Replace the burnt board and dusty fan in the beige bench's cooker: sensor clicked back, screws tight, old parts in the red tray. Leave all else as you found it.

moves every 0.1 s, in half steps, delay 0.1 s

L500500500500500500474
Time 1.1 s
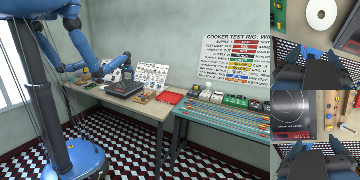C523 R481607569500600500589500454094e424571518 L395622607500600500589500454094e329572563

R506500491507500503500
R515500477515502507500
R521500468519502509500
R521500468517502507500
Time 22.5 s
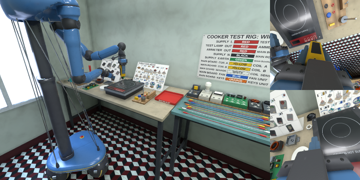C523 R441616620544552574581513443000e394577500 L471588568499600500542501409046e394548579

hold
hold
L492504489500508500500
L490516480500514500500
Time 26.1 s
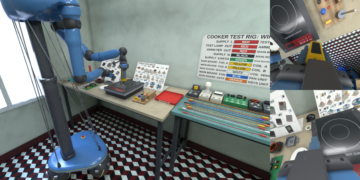C523 R443615620544551574581513443000e397577500 L472597561498600500532501405046e396548576

hold
hold
hold
hold
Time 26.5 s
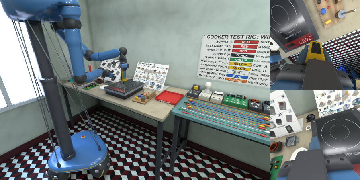C523 R443615620544551574581513443000e397577500 L472597561498600500532501405046e396548576

L500522500
hold
L500522500
hold
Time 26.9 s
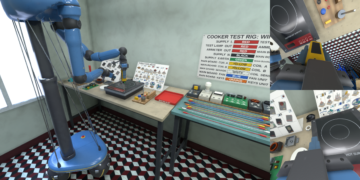C523 R443615620544551574581513443000e397577500 L472597561498600500532501405046e396548576

hold
hold
hold
hold
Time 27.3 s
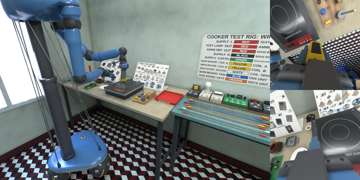C523 R443615620544551574581513443000e397577500 L472597561499600500532501405046e396548576

L500498500
L500480503
L504466512500498500500
L504464529498494501500
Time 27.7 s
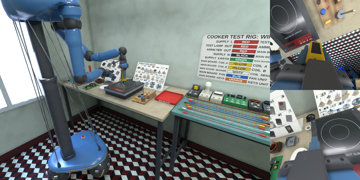C523 R443616620544551574581513443000e397577500 L472596561499600500532500405046e395549576

L507474561498490501500
L510484596500486503500
L511490618500482503500
L508492627500480503500
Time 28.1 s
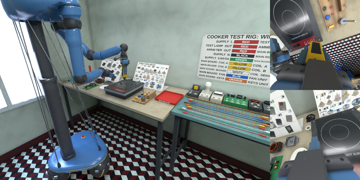C523 R443615620544551574581513443000e397577500 L474590574498600499539500408046e397547582

L502494629501480502500
L495494627501480502500
L491496625502476499500
L493498626503472498500
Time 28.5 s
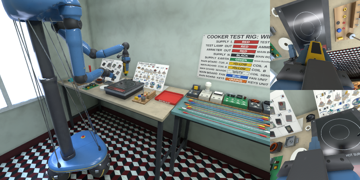C523 R443616620544552574581513443000e397577500 L474590603496600498553500415046e398546595

L495500627503472498500
L500498626503474498500
L499498622500476497500
L493500614500478497500
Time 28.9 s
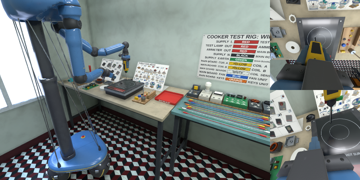C523 R443616620544551574581513443000e397577500 L473590631498600499569501428046e399543609

L489502594502482499500
L487502574502486499500
L488504551502490499500
L493504532502494499500
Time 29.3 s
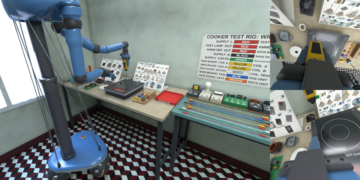C523 R443616620544552574581513443000e397577500 L471591653499600499579500439046e399537620

L498504514
hold
hold
L499496498
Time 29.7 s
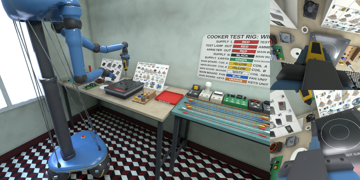C523 R443616620544551574581513443000e397577500 L470592657500600499581500441046e399536622

hold
hold
hold
L490502503
L482508506
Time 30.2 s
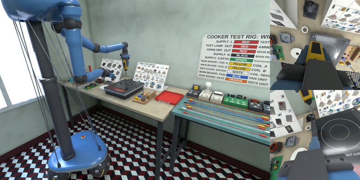C523 R443616620544551574581513443000e397577500 L470592657500600500581500441046e399536622

L485512506
L491510504
L494512502
L497514500
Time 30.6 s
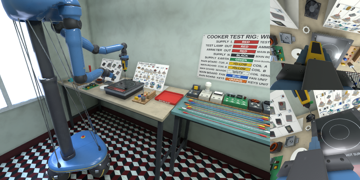C523 R443616620544551574581513443000e397577500 L467595659500600499581500441046e396539622

L499518498
L499518498
L500516500
L500520500
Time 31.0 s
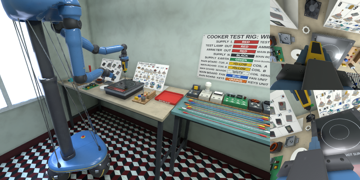C523 R443615620544551574581513443000e397577500 L467598658500600499581500441046e396539622

L500522500
hold
hold
hold
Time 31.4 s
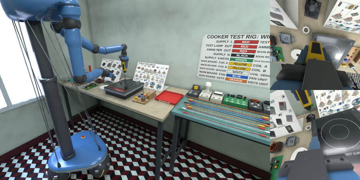C523 R443615620544551574581513443000e397577500 L467598658499600500581500441046e397538622

L498522501499498498500
L498520501
hold
hold
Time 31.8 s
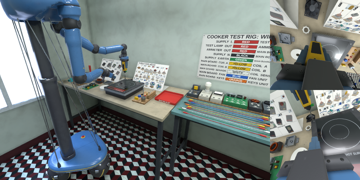C523 R443615620544551574581513443000e397577500 L467598659500600499581500441046e397538623

hold
hold
hold
hold
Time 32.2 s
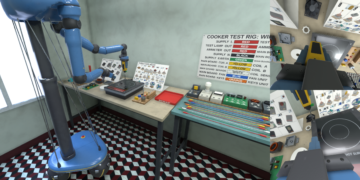C523 R443615620544551574581513443000e397577500 L467597659500600499581500441046e397538623

L500522500
hold
L500522500
hold
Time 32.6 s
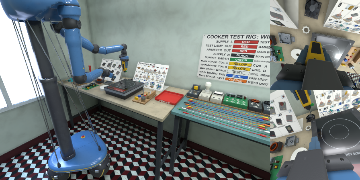C523 R443615620544551574581513443000e397577500 L467597659500600499581500441046e397538623

L500522500
hold
L500522500
hold
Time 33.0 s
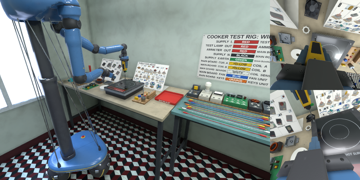C523 R443615620544551574581513443000e397577500 L467597659500600499581500441046e397538623

hold
hold
hold
hold
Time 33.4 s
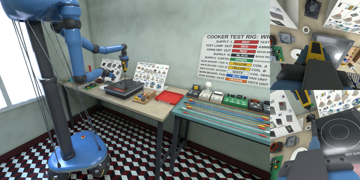C523 R443615620544551574581513443000e397577500 L467597659500600499581500441046e397538623

L500500500
L499480498
L503466490500504500500
L507464475500508500500
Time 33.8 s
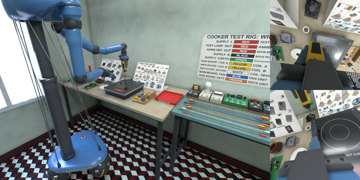C523 R443616620544552574581513443000e397577500 L467595658500600499581499441046e396540622

L512472445500516500500
L518478415501526502500
L522484398501532502500
L522490388500536503500
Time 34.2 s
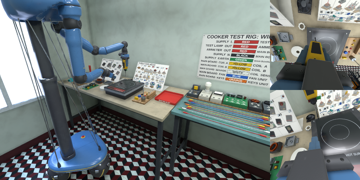C523 R443615620544551574581513443000e397577500 L471589644499600500571500429046e397541616

L520492384500540503500
L516492385500544500500
L512492390496546498500
L513492402495546496500
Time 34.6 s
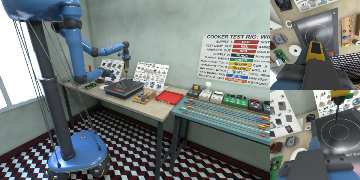C523 R443616620544552574581513443000e397577500 L475588619499600500545501410046e399544604

L511490423496536498500
L507494445497524500500
L504496472
L503498493500504500500
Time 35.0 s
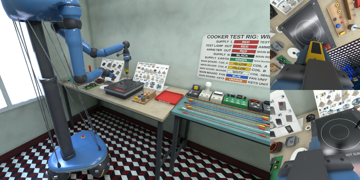C523 R443616620544551574581513443000e397577500 L477587603500600498522498402046e400544596

hold
hold
L497496500
hold
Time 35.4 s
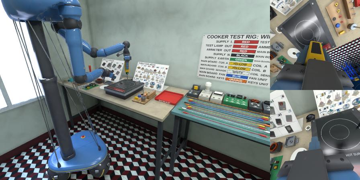C523 R443616620544551574581513443000e397577500 L478587603500600498521498402046e400544596

B502498501
B506494505
B512489511
B518484516
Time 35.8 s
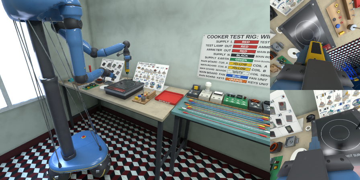C523 R444615621543551574582513444000e399577500 L478587604500600498522498402046e401544596

B523478520
B527474524
B531471527
B533470529
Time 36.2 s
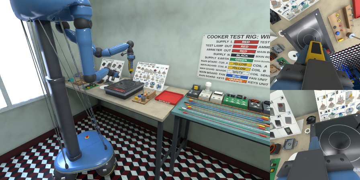C523 R453616626538551577585513449000e414577502 L489587612500600498529498404046e410544598

B534468531
B534468531
B533469530
B531472528
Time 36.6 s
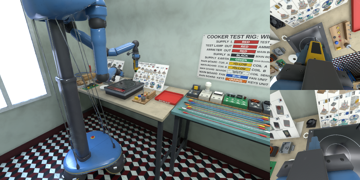C523 R465616634531551580590513458000e437577507 L502587624500600498537498407046e425544603

B528474525
B524478521
B518483516
B512488511
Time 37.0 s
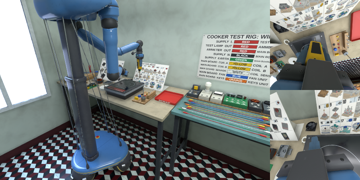C523 R474616642524552582592513464000e456577514 L511587634500600498544498410046e436544607

B507493506
hold
hold
hold
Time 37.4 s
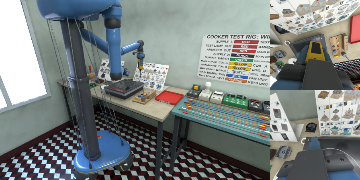C523 R476616644523551583593513466000e461577516 L513587636500600498545498411046e440544609

hold
hold
hold
L504504482500506500500
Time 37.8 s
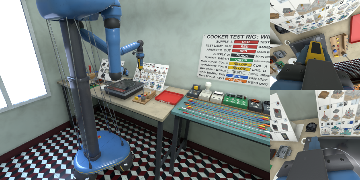C523 R475616644523551582593513466000e461577515 L513587636500600498545498411046e439544609

L507510465500512500500
L508514457503516500500
L508514457503516500500
L507514468502512499500
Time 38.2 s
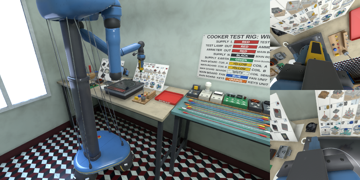C523 R475616643523551582593513466000e461577515 L514590629500600499537499407046e440545606

L504512482500508500500
L501506492
hold
hold
